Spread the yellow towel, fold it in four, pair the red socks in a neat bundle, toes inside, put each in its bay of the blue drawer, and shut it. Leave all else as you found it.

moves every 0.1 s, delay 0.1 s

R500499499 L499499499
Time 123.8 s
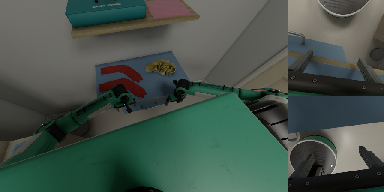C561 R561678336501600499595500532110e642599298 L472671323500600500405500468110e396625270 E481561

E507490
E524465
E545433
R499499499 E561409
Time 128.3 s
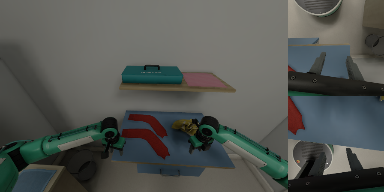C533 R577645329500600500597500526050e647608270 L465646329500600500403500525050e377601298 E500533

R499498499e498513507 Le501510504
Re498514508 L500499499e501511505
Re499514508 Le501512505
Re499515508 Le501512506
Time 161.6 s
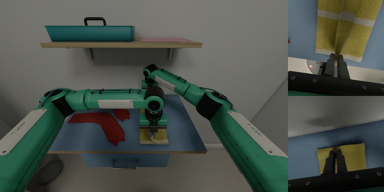C533 R512608418500596527600500499006e575565333 L512606326500600500600500499008e421560331 E500533

R486513499 L485514499
hold
hold
hold
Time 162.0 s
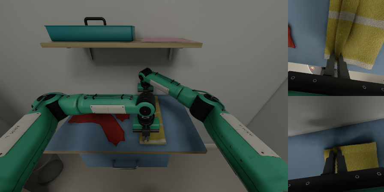C533 R507612418500596527600500499006e569568333 L506611326500600500600500499008e414563329 E500533

hold
hold
R501499500
hold
R501499500
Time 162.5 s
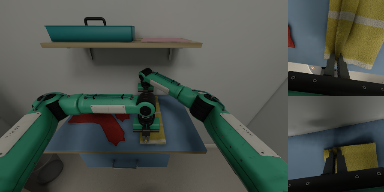C533 R507612418500596528600500499006e569568333 L506611326500600500600500499008e414563329 E500533

hold
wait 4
R500499499500500500529 L500499499500501500527
hold
L500499499500500500500
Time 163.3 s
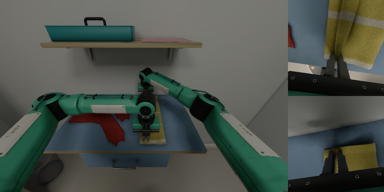C533 R507612418500596527600500499020e568567333 L506611326500600500600500499011e414563329 E500533

hold
R494497498 L494498499
R482494499 L481495499
R477484498 L476485499
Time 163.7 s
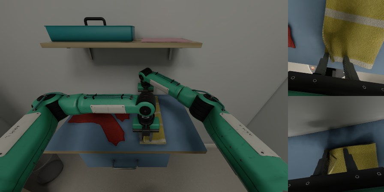C533 R506612418500596527600500499035e567567333 L505610326500600500600500499035e413563329 E500533

R482470496 L481470499
R495467486500495500503e505484501 L491467499499495499503
R507476470501486501500e537494500 L497477499497485498500e491487496
R516489456501478501504e559506498 L499489500496477497500e490496496
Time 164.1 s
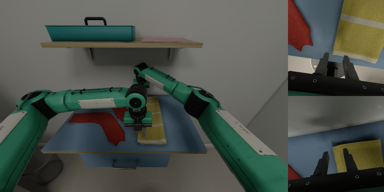C533 R500602416500596528600500502036e563562333 L498601326501600500600499502037e406559326 E500533

R520496447501474501500 L500495501495474496500e491503496
R520498443500473501500 L499498500495474496505e490507496
R520499442500472501500 L499499499495473496500
R520500442500472501505 L499499499495473495500
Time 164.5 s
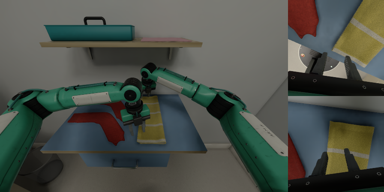C533 R506599396489595528593501536040e588565331 L497598326508600494593495536043e401558324 E500533

R520500442500472501500 L499499500496473495500
R520500443500472500500 L499499500496474496505e487503494
R520500443500472500500 L499499500495474496500
R520500442500473501505e538507479 L499499500495473496500
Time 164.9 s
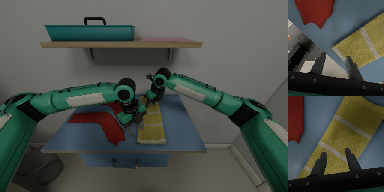C533 R514599373478595522572501569045e609569324 L497597326517598493571493570048e396560322 E500533

R520500442500473501500e536504478 L499499500495473495500
R520500442500472501500 L499498499495474495505
R520500443500472501500 L498498499495474495500
R520500443500472501505 L499499500496473496500
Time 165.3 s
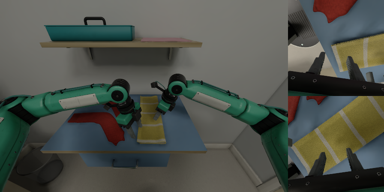C533 R523598350470594513540500592050e624571315 L496597327527596494539495592053e391561319 E500533

R519499442500472500500 L499499500495473496500e489500494
R515499454500478500500 L499499499496479497500
R508500476500489500500
L499499500500498499503
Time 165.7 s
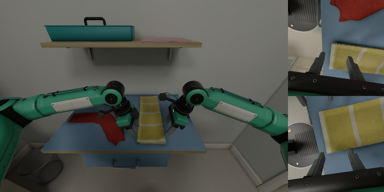C533 R530598328466594502504499600055e635573306 L496597327534594499503500600053e386561316 E500533

R500500499499499500500 L500499500
L500499499500500500500
hold
hold
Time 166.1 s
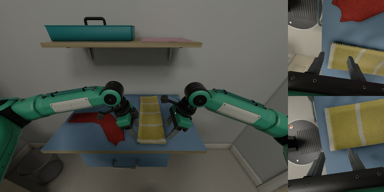C533 R531598327466594500501500600055e636574305 L496597327534594500501500600056e386561316 E500533

hold
R490517498500497500500 L507518499500497500500
R481535496500495500500 L514535500500495500500
R480540497500496500500 L516540500500496500500
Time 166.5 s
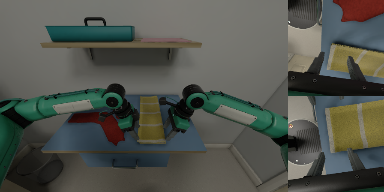C533 R528603327466594499498500600055e635575306 L498602327534594500498500600056e387563317 E500533

R486532498 L513532500
R492518498 L507519498
hold
R499504498500500500472 L500503499500500500472
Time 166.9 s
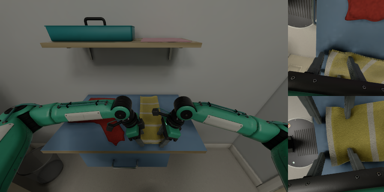C533 R523614326466594499496499600055e631582308 L502613328534594502496499600056e391570319 E500533

R500503499499500500500
hold
hold
L500502498498500500497
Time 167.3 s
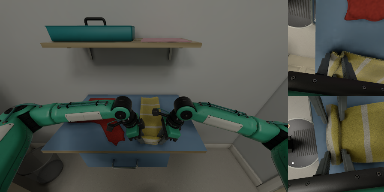C533 R523614326465594500496499600028e631582308 L502612328535594503496499600028e391570319 E500533

hold
R500503498499500500490 L500503498499501500490
R500503498499500500490 L500503498499501500490
R500503498498500499491 L499503498499500501492
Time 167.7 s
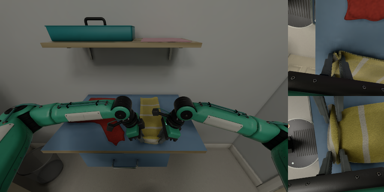C533 R523614326465594500496498600019e631582308 L502612328535594502496499600016e391570319 E500533

R500503498498500499491 L499503498499500501492
R500504498499500500494 L499503498499500500495
R500503498499500500494 L499502498499500500495
hold
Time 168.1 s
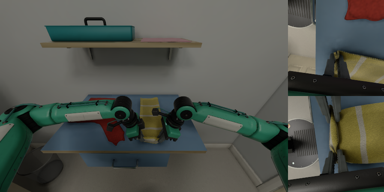C533 R523614326465594500496499600009e631582308 L502612328535594502496499600008e391570319 E500533

hold
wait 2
R501489515501499499500 L500489515500499501500e501491502
R502475532502499499500 L500475531501499501500e504484504
R502465541502499499500 L500466540503499500500e507480505
